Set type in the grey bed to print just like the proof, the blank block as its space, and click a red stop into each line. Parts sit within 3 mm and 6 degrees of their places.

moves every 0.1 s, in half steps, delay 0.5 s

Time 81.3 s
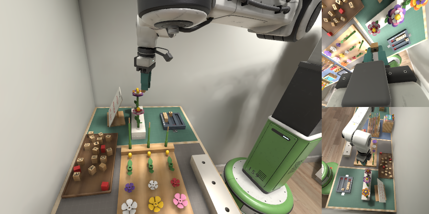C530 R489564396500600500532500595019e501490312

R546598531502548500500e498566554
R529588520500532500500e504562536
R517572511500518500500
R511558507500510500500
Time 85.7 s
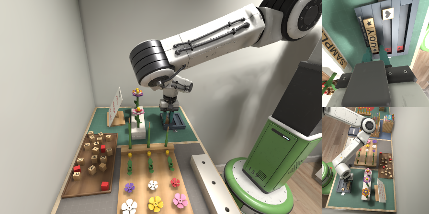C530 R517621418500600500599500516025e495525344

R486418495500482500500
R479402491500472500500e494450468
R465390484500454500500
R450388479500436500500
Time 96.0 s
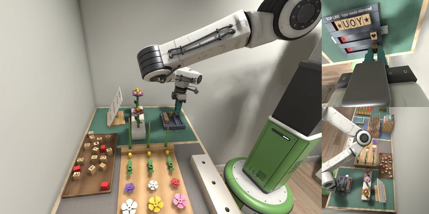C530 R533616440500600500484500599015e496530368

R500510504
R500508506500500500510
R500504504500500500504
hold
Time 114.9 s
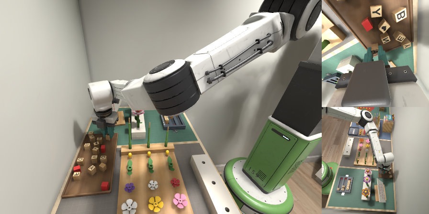C530 R448618381502599512401500514019e506530320

R522392535e489452489
R531392548
R540396557500498498500
R546402563
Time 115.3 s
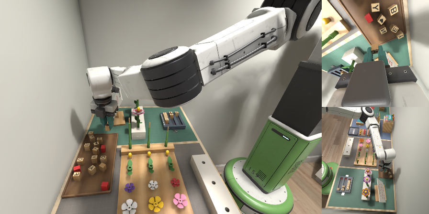C530 R448606382501599512401500514019e505523316

R555410568500496500500
R563420574500496500500
R573432577500494500500
R581448577500492498500
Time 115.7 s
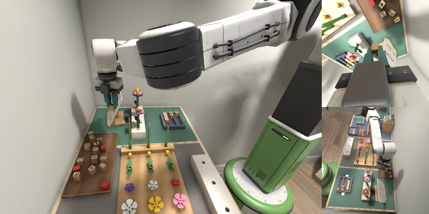C530 R454581390501599512401500514019e503513313

R593472572500490498500
R603496563500490500500e485516539
R608524551502488500500e491532537
R607546541502486500500e494544534
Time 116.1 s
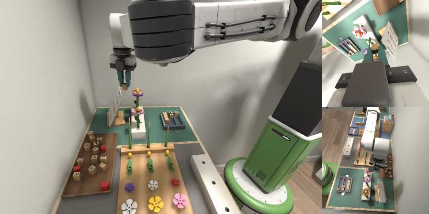C530 R466563405501599512401499511019e499504317

R602564531500486498500
R596576523500488498500
R587588516500488500500
R579596511500488500500
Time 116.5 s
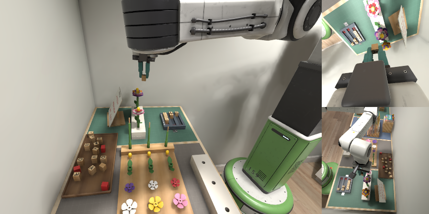C530 R487559419500599512400499504019e494502326

R571602509502488500500
R561604506502490500500
R546598503500492500500
R528586502
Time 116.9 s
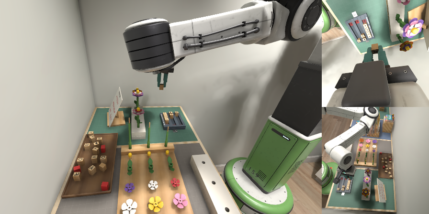C530 R508573425499599512400500494019e494512333

R516570503500498500500
R510554501
R504542500
R500534500
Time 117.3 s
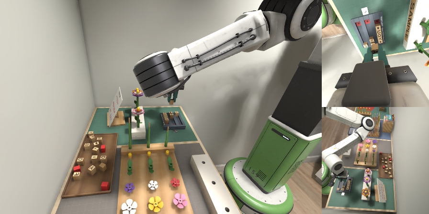C530 R522595427499599512401500486019e499529337

R500530500
R500526500
R502516500
R500508500
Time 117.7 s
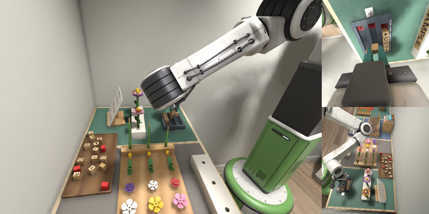C530 R525609428498599512401500484019e503538339

hold
hold
R500500500
hold
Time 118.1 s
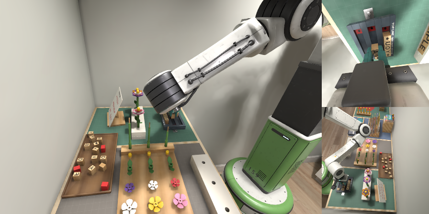C530 R525615427498599512401500484019e505541339

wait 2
R500500500
R500504500
R500506500500498500500
R500508500
R500510500
R500512500
R502512500
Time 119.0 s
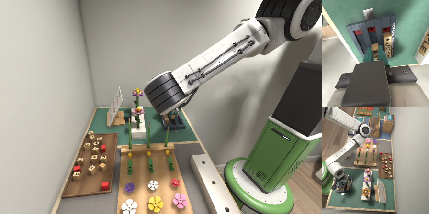C530 R525616427498599512401500484019e505542339

R502510500
R500506500500500500510
R500504500500500500504
hold
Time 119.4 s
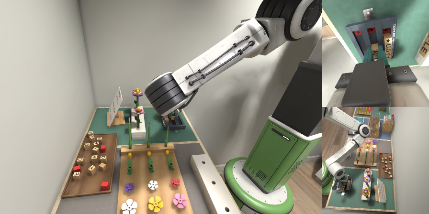C530 R525618427498599512401500483019e506543339

hold
hold
R500498500
hold
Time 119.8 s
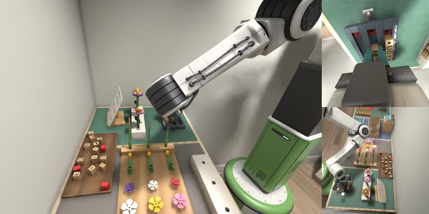C530 R525620427498599512401500483019e506543339

hold
hold
R500492500
R500484500
R500474500
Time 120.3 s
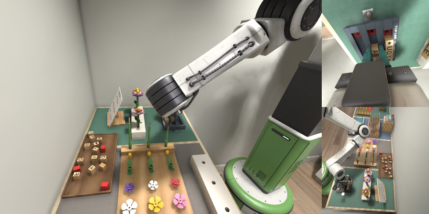C530 R525620427498599512401500483023e507544340

R500466500
R496452498
R492438497
R483420491498502500500
R475406488
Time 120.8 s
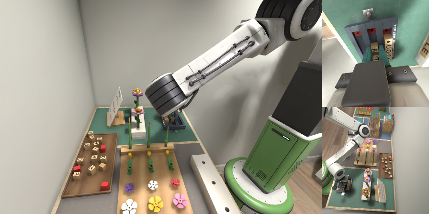C530 R525619427498599512401500483023e506543339

R458398479498502500500
R444396472496502500500
R433400464496504498500
R427406461494504498500
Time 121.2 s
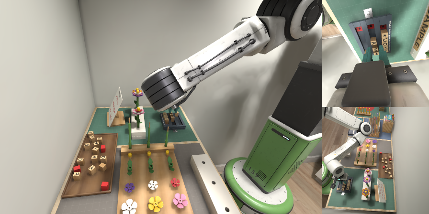C530 R524607427498599512401500483023e504539338

R419416453494504498500e497428454
R414424450494504500500e503430452
R410434440496504500500e511434449
R409446434496504498500e517444449
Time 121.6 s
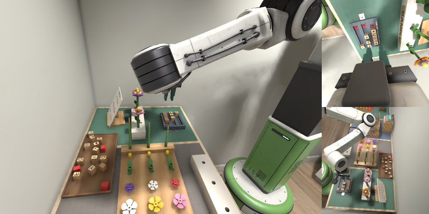C530 R514585422498599510401499485023e498525333

R409462424494502498500e522462448
R410480416494502500500e526470448
R415500408496504500500e532484446
R423518403496504500500
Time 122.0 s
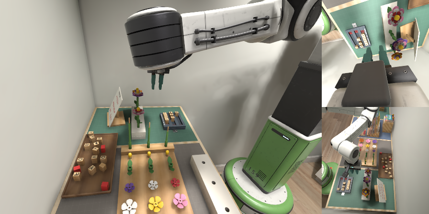C530 R497568412499600506401499488023e497508323

R433538402
R441552404
R449566405498502500500
R456574409
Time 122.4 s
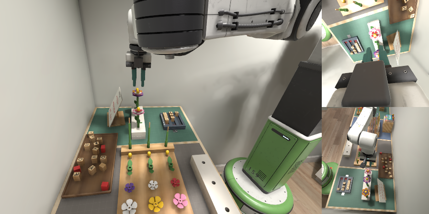C530 R477561395500600503400500491023e501499312

R462584416
R467592422498500502500
R471600430
R476602440
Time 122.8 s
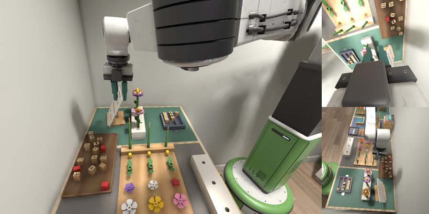C530 R463570374500600502400500492023e509500302

R483600457
R490594475
R495576486
R497556492e503538516
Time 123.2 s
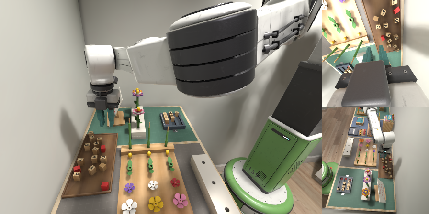C530 R456589356500600500400500493023e515508297

R498534496
R498518500
R500506500
hold
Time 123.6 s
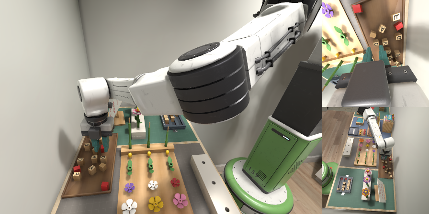C530 R452610348500600500400500493023e517518299

hold
hold
R500500500
hold
